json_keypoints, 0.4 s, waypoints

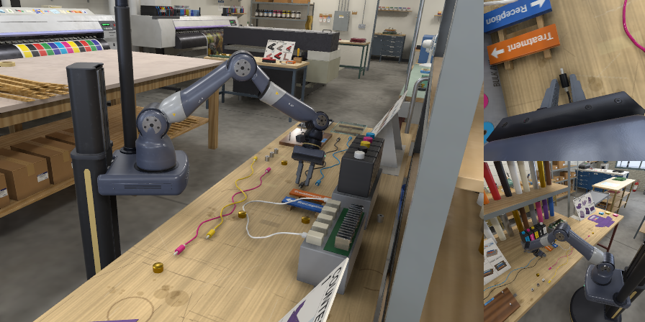R 587 -125 19, -25 -43 -87, -87 49 1, 24. Base. Camera 249 -1365 585, 9 93 -37, 100 -8 4
{"arm": {"points": [617.6, -73.7, 122.5, 606.6, -136.4, 18.4, 568.3, -114.6, 18.7]}, "base": [0.0, 0.0, 0.000]}

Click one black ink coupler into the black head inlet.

{"arm": {"points": [617.3, -74.1, 122.6, 595.8, -130.8, 18.6, 578.4, -120.9, 18.7]}}
